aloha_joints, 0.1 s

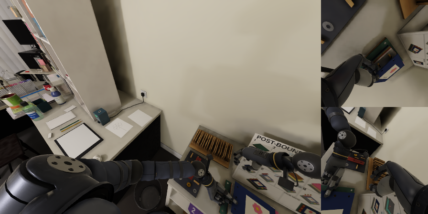R joints 95 57 -118 105 103 -31 -27, 501 -193 200, 0 0 -100, 44 90 0, 15, tips 15 32 124, 24 62 125, 7 62 125, -10 40 66, -21 39 60. L joints 26 5 -63 76 68 -48 116, 383 -212 70, -18 -98 -1, -8 1 100, 0, tips 15 -39 124, 24 -53 125, 6 -51 125, -10 -43 56, -22 -42 51. Torso joints 797. Base. Camera 125 41 739, 67 37 -64, 48 -88 0
[0.453, 0.089, -1.103, 1.318, 1.192, -0.833, 2.016, 0.00, 0.015, -0.039, 0.124, 0.024, -0.053, 0.125, 0.006, -0.051, 0.125, -0.010, -0.043, 0.056, -0.022, -0.042, 0.051, 1.653, 0.991, -2.067, 1.835, 1.805, -0.534, -0.477, 0.16, 0.015, 0.032, 0.124, 0.024, 0.062, 0.125, 0.007, 0.062, 0.125, -0.010, 0.040, 0.066, -0.021, 0.039, 0.060, 0.797, 0.000, 0.000, 0.000]

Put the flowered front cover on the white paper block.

[0.479, 0.088, -1.133, 1.348, 1.092, -0.867, 2.107, 0.00, 0.016, -0.056, 0.117, 0.022, -0.047, 0.122, 0.005, -0.043, 0.121, -0.010, -0.043, 0.055, -0.022, -0.042, 0.052, 1.652, 0.991, -2.067, 1.835, 1.806, -0.534, -0.478, 0.16, 0.015, 0.031, 0.124, 0.024, 0.062, 0.125, 0.007, 0.062, 0.125, -0.010, 0.040, 0.066, -0.021, 0.039, 0.060, 0.797, 0.000, 0.000, 0.000]
